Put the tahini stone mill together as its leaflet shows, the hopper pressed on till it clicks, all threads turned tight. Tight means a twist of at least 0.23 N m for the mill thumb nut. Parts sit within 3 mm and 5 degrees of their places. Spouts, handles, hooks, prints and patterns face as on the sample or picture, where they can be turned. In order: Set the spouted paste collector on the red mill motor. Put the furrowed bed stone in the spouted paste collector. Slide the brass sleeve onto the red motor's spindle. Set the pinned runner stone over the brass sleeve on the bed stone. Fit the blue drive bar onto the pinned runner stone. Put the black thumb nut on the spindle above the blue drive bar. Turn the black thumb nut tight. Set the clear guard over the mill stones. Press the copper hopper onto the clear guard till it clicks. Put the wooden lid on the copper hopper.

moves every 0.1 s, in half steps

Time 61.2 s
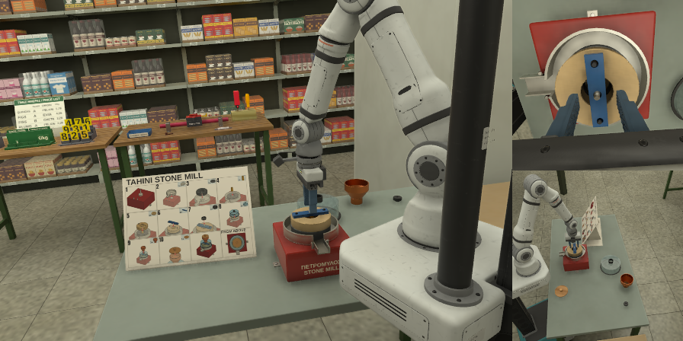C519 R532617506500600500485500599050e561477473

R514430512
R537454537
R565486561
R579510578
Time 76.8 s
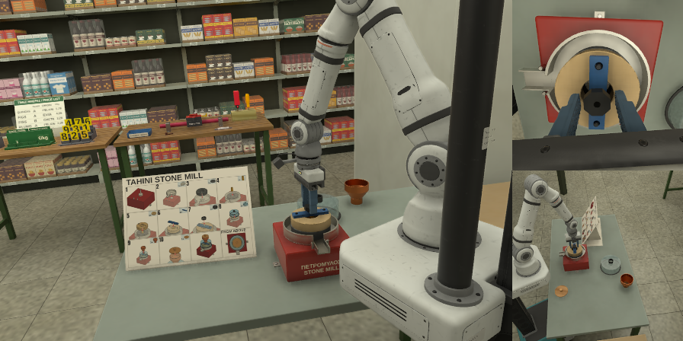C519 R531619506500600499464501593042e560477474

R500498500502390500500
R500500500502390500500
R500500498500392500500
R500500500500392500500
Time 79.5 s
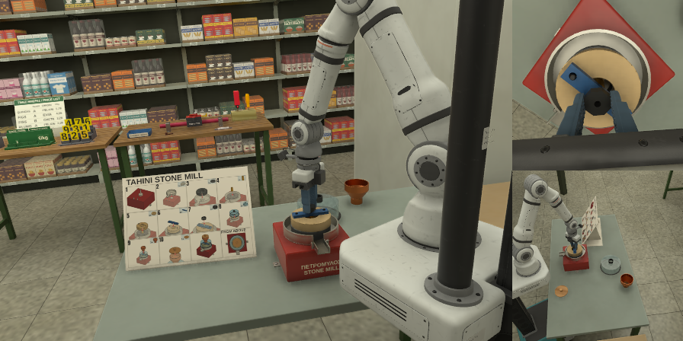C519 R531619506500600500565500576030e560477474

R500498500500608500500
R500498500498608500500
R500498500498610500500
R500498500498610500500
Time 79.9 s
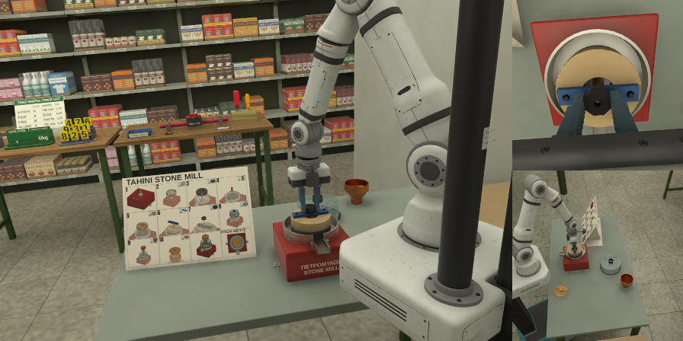C519 R531619506500600500600500507030e560477474

R500498500498608500500
R498498500498608500500
R498498500498610500500
R498498500498610500500
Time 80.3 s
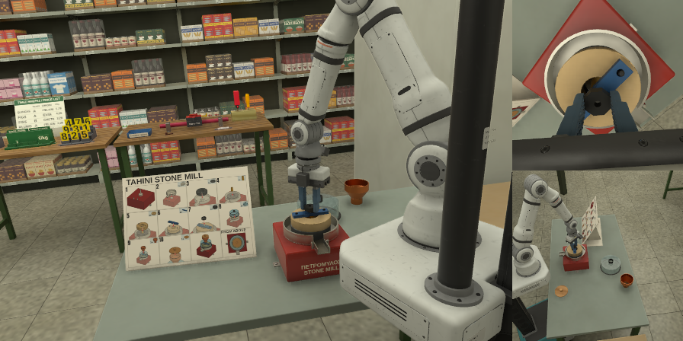C519 R531619506500600500576500435030e560477474

R498498500500608500500
R498498500500608500500
R498498500500608502500
R498498500500610502500
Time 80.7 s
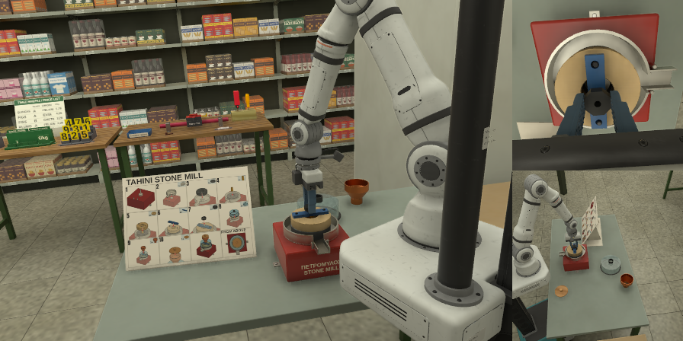C519 R531619506501600500508500400030e560477474

R498498500500610502500
R498498500500602502500
R498498500500566502500
hold
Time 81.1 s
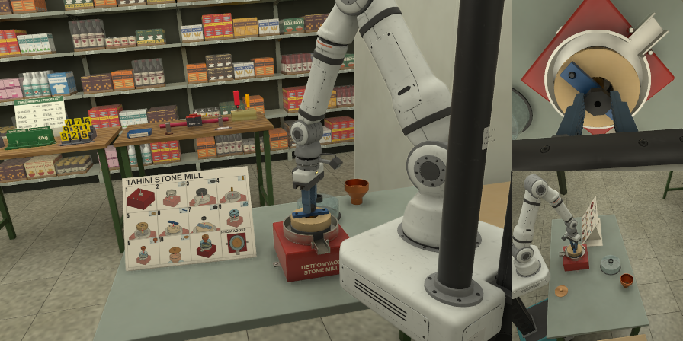C519 R531619506501600499444500417030e560478474

hold
hold
R498496500500500502512
R498496500500492502500
R498496500500456502500
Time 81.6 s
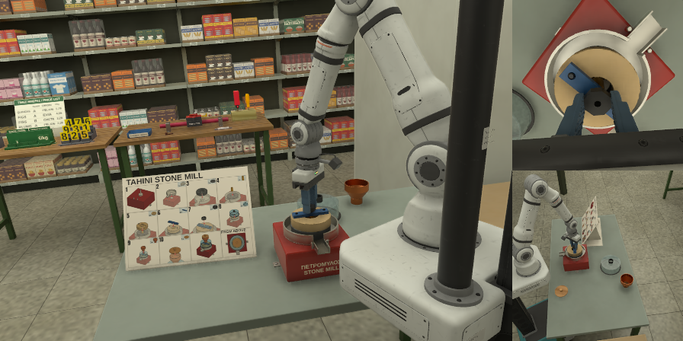C519 R531619506500600500447500415036e560477474

R498498500500416502500
R502500500500396500500
R502500500500392500500
R500500500500390500500
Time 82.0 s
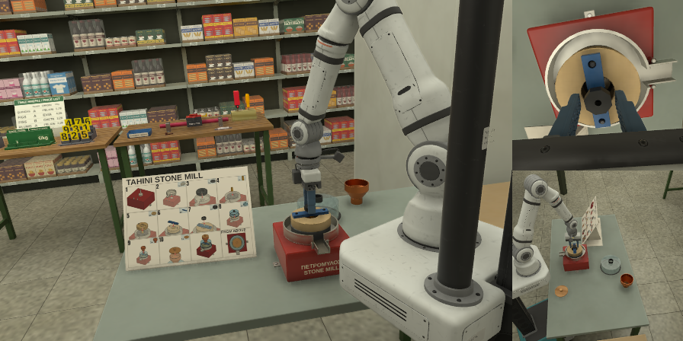C519 R531619506500600500518500402042e560477473

R500500498500390500500
R500500500500392500500
R500500500500392500500
R500500500500392500500
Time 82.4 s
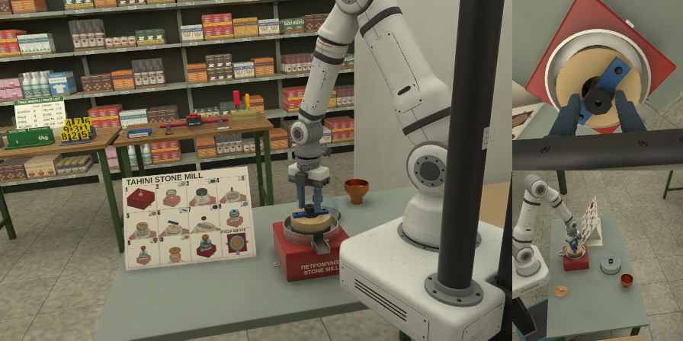C519 R531619506500600500582500443042e560477474

R500500500500390500500
R500498500500390500500
R500498500500392500500
R500500500500392500500
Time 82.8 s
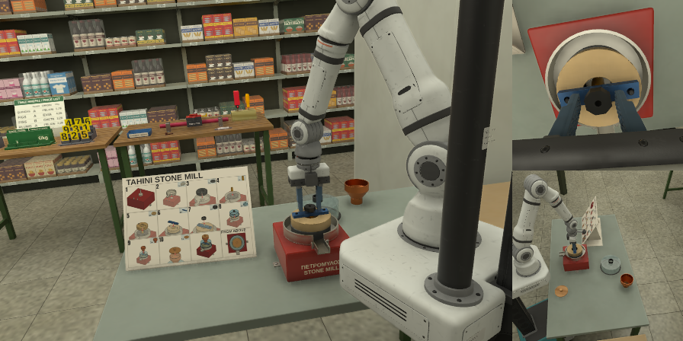C519 R531619506500600500598500518042e560477473

R500500500500392500500
R500500500500392500500
R500500500500392500500
R500500500500392500500
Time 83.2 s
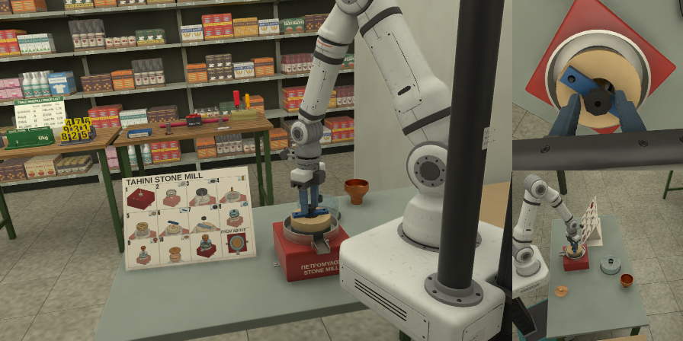C519 R531619506500600499565501576042e560477474

R500500500500390500500
R502498500500390500500
R502498500500392500500
R500500500500392500500
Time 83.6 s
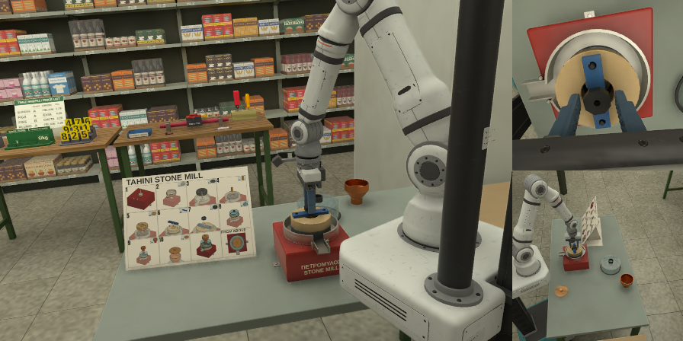C519 R531619506500600499482501598042e560477474

R500500500500392500500
R500500498500392500500
R500500498500392502500
R500500500500390502500
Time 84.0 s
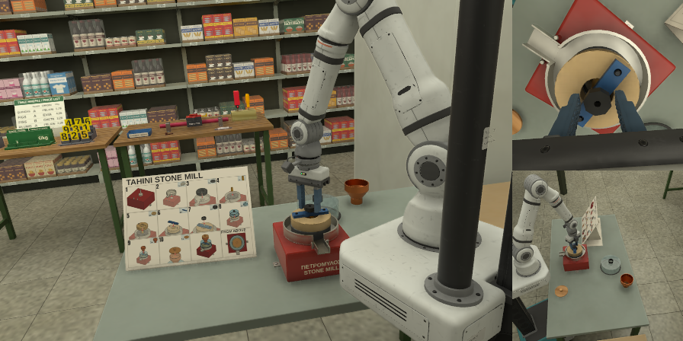C519 R531619506500600499418501557042e560477474

R500500502502390500500
R500500500502392500500
R500498498500400500460
R500498500500434500460
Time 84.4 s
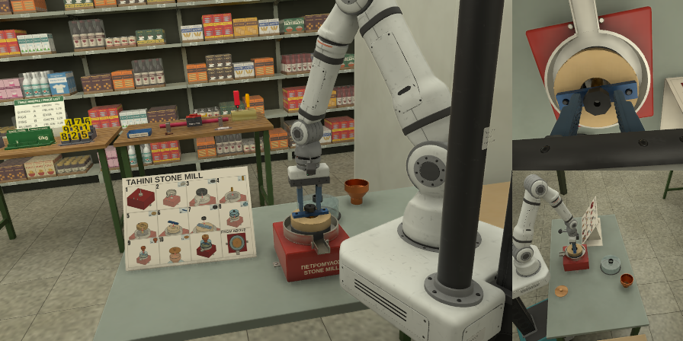C519 R531619506500600499400500494039e560477474

R500500502500474500461
hold
hold
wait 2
R498500500500544500500
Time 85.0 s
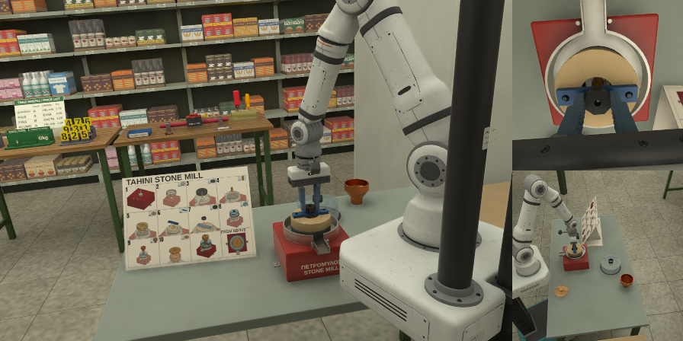C519 R531619506500600499402500482030e560477474

R498500500500588500500
R498500500500608500500
R500500500500610500500
R500500500500610500500
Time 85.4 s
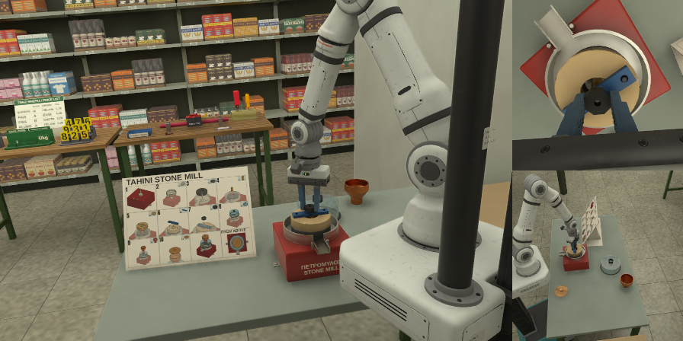C519 R531619506500600499413500549030e560477473

R500500500500610500500
R500500500500610500500
R500500500500608500500
R500500500500608500500
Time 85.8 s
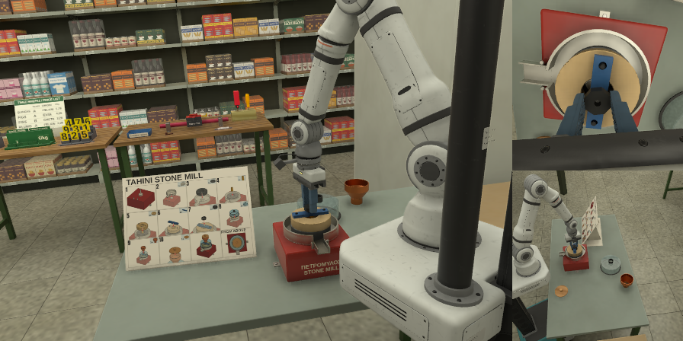C519 R531619506500600499473501596030e560477474

R500500500500608500500
R500500500500610500500
R500500500500610500500
R500500500500608500500
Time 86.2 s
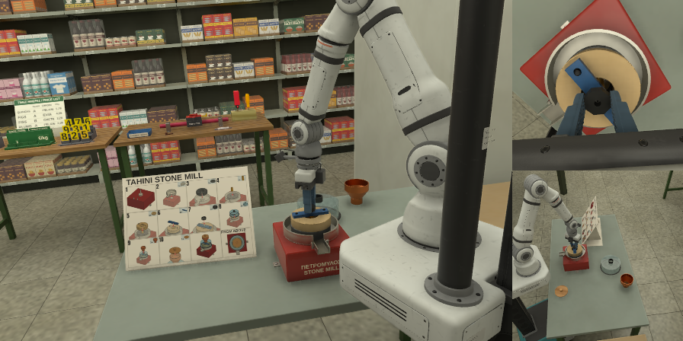C519 R531619506500600500549500587030e560477473

R500500500500608500500
R500500500500608500500
R500500500500610500500
R500500500500610500500
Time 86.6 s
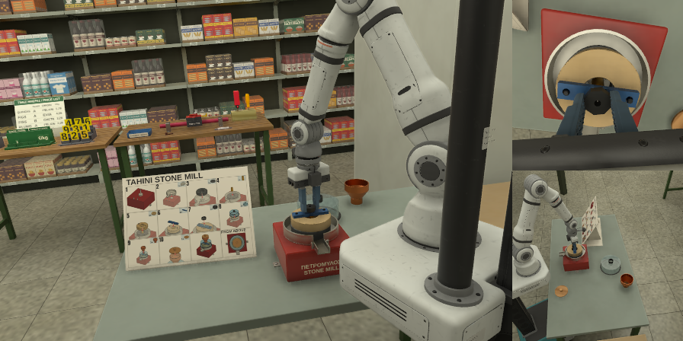C519 R531619506500600500596500527030e560477474

R500500500500608500500
R498500500500608500500
R498500500500608500500
R498502500500610500500
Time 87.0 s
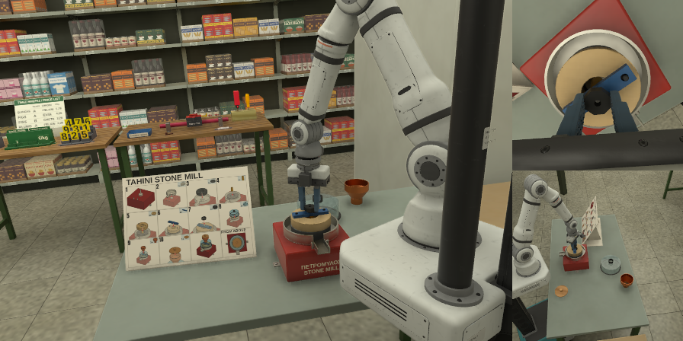C519 R531619506500600500587500451030e560477474

R498502500500610500500
R498502500500608500500
R498502500500608500500
R498502500500608500500
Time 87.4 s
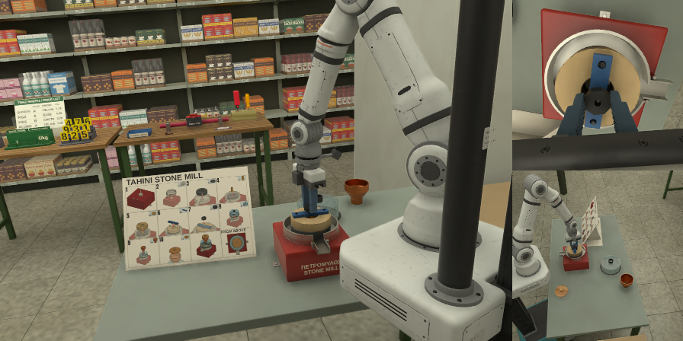C519 R531619506501600499527499404030e560477474

R498502500500610500500
R498502500500610500500
R498502500500602500500
R498502500500564500500
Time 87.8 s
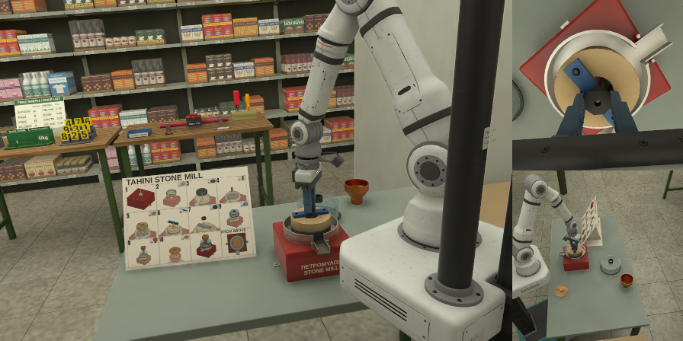C519 R531619506500600499452499412030e560478474

R498502500500526500500
hold
hold
R500500500500500500500
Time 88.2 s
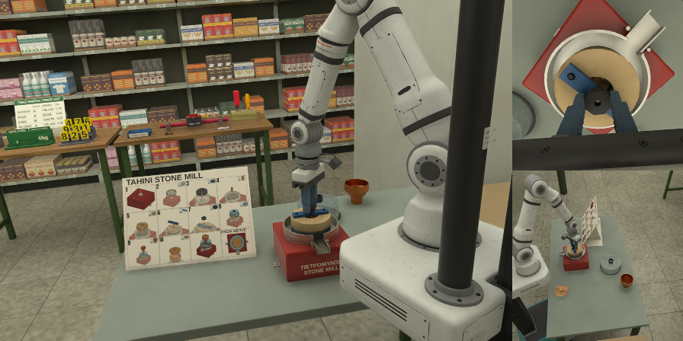C519 R531619506500600499442499418030e560478474

hold
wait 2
R500500500500498500512
R498500500500490500500
R498500500500454500500
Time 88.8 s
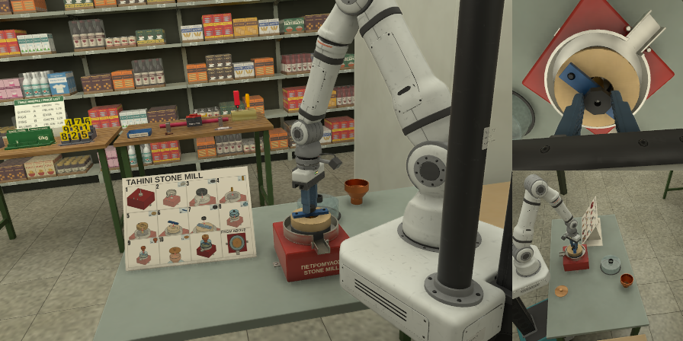C519 R531619506500600499444499417037e560477474

R500500500500416500500
R502500500500396500500
R502500500500392502500
R500500500500392502500
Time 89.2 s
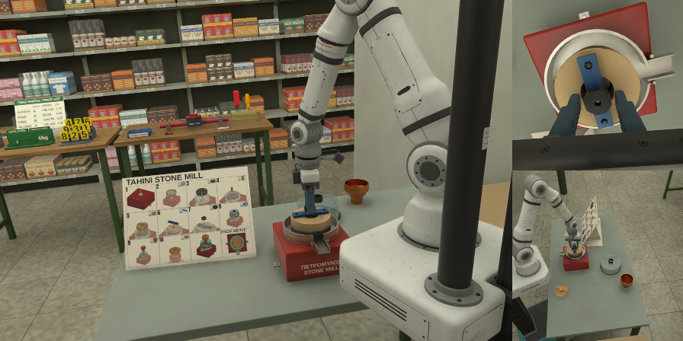C519 R531619506500600499508499400042e560478474

R500500500500392500500
R500500500502390500500
R500500500500390500500
R500500500500392500500
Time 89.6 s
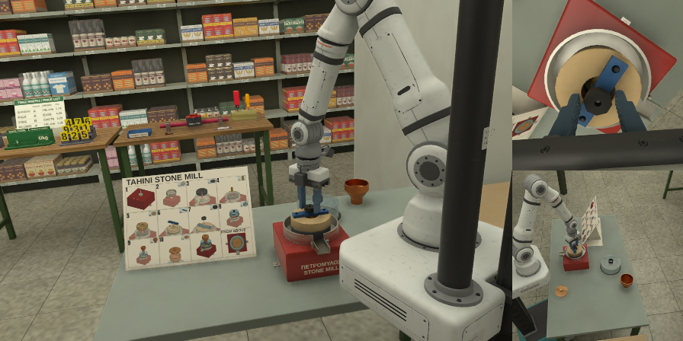C519 R531619506500600500570500429042e560477474

R500500500500392500500
R500500500500392500500
R500498500500392500500
R500500500500392500500
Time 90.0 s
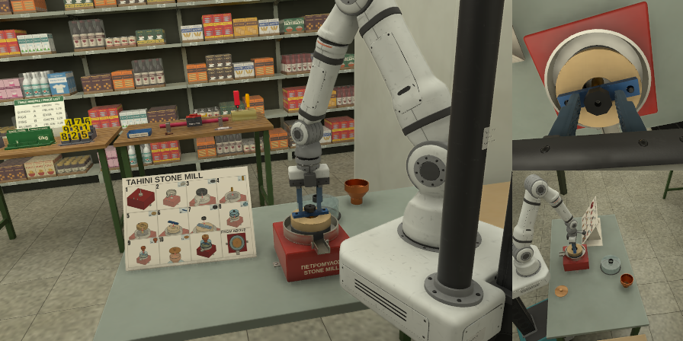C519 R531619506500600499600500498042e560478474

R500500500500392500500
R500500500500390500500
R500500500500390500500
R500500500500392500500
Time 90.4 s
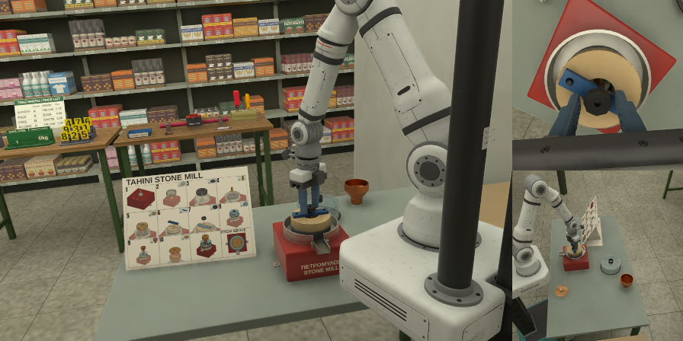C519 R531619506500600499564500577042e560478474

R500500500500392500500
R500498500500392500500
R500498500500392500500
R500500500500392500500
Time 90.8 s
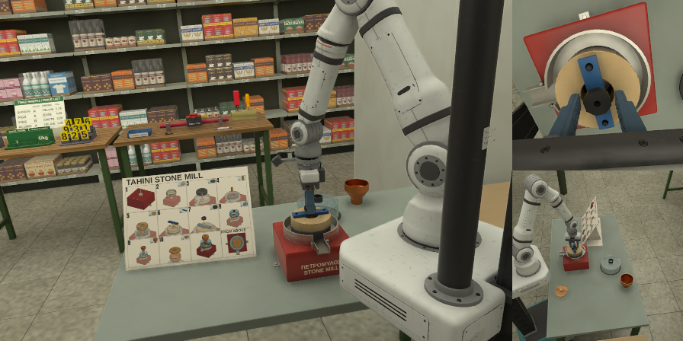C519 R531619506500600499492501600042e560478474

R500500500500392500500
R500500500500390500500
R500500500500390502500
R500500498500392502500
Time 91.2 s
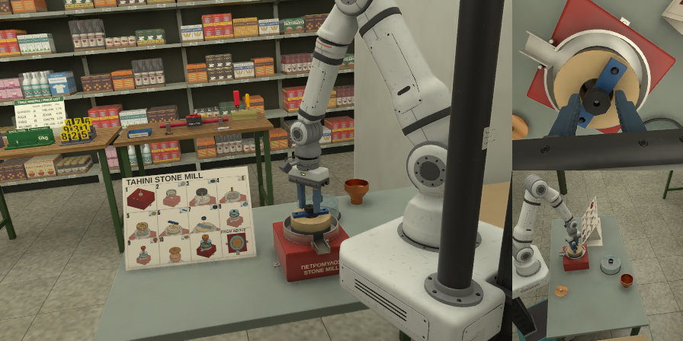C519 R531619506500600499424501564042e560478474

R502500500500392500500
R500500500502392500500
R500500500502398500460
R500498500500434500460
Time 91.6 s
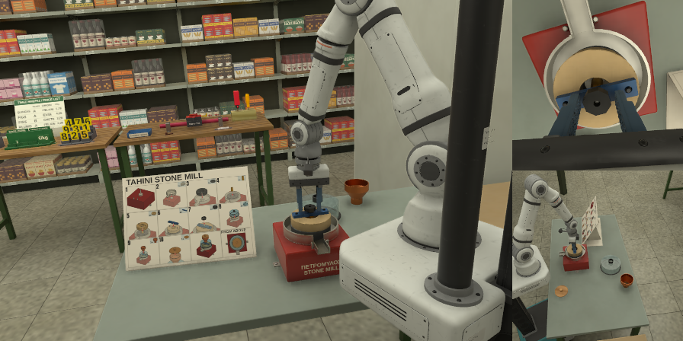C519 R531619506500600500400500502042e560478474

R500498500500474500461
hold
hold
hold
hold
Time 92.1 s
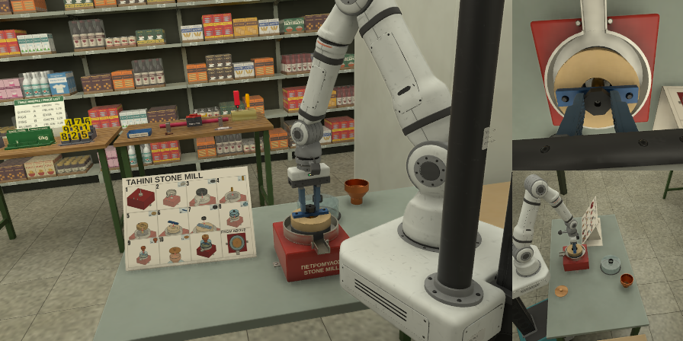C519 R531619506500600499402500482030e560478474

R498500500500544500500
R498500500500588500500
R500500500500608500500
R500498500500610500500
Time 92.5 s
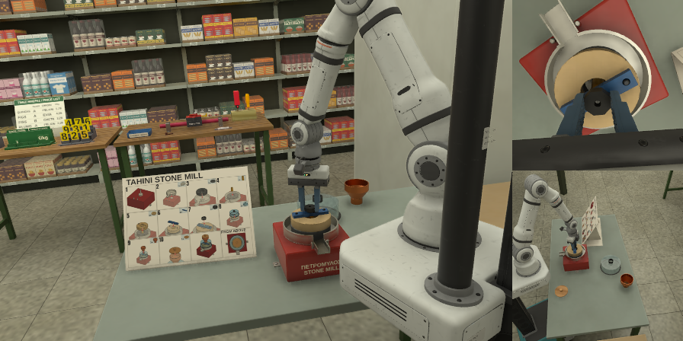C519 R531619506500600499408501540030e560478474

R500498500500610500500
R500498500500610500500
R500498500500608500500
R500498500500608500500
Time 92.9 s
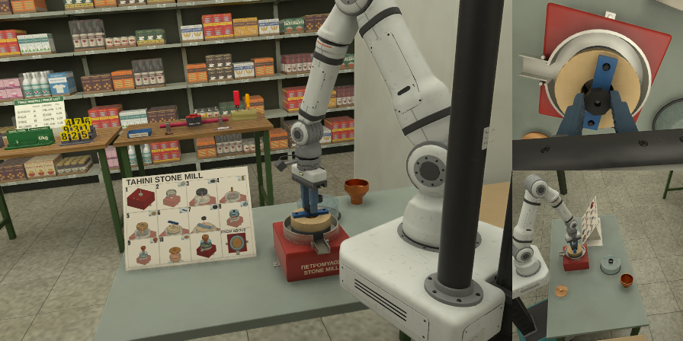C519 R531619506500600499463501593030e560478474

R500498500500608500500
R500498500500610500500
R500498500500610500500
R500498500500608500500
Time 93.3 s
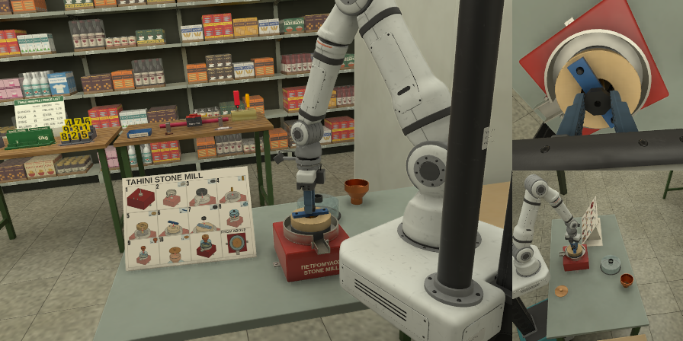C519 R531619506500600499540500591030e560478474

R500498500500608500500
R500498500500608500500
R500498500500610500500
R500498500500610500500
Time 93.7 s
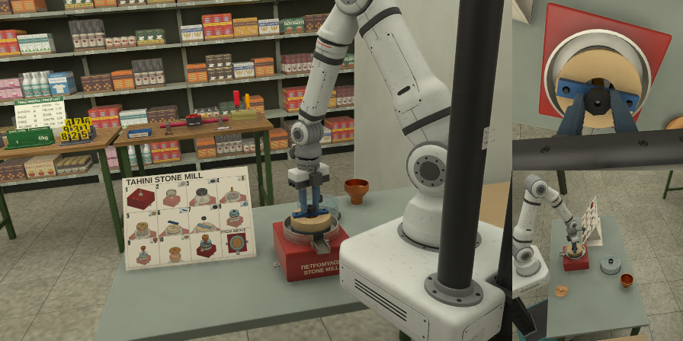C519 R531619506500600500593500536030e560478474

R500498500500608500500
R500498500500608500500
R500498500500608500500
R500498500500610500500
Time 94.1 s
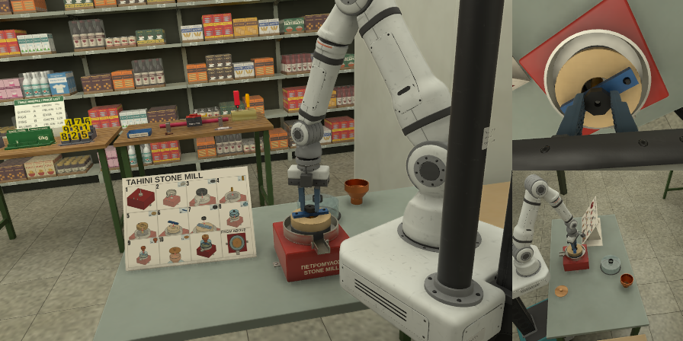C519 R531619506500600500595500469030e560478474

R498498500500610500500
R498498500500608500500
R498498500500608500500
R498498500500608500500
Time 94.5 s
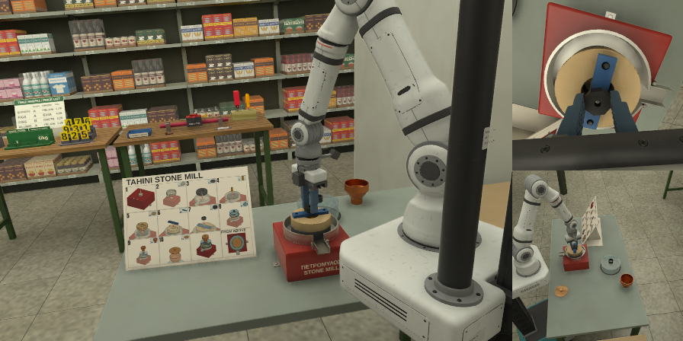C519 R531619506500600500537500407030e560478474

R498498500500610500500
R498498500500606500500
R500500500500486500500
hold
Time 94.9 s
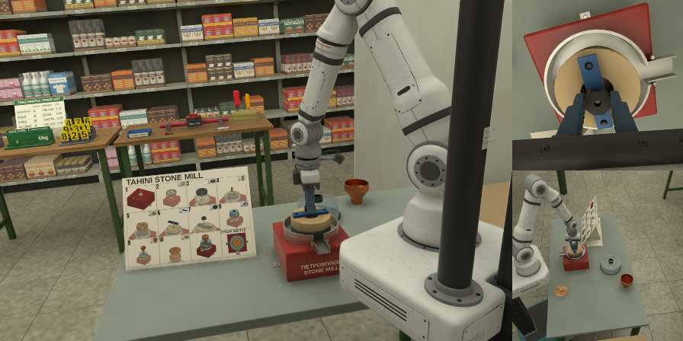C519 R531619506501600500511500401030e560478474

hold
hold
hold
R500500500500496500514
hold
